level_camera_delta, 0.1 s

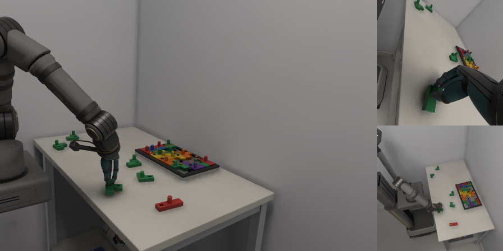R -211 400 825, -1 100 -8, 11 8 99, 6, tips 13 30 104, 20 48 105, 5 50 106. Base. Camera 435, 2 25 97, 100 -7 0

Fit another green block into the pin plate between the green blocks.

R503459504500501500494t500505498i500497499m500497499 B500500500
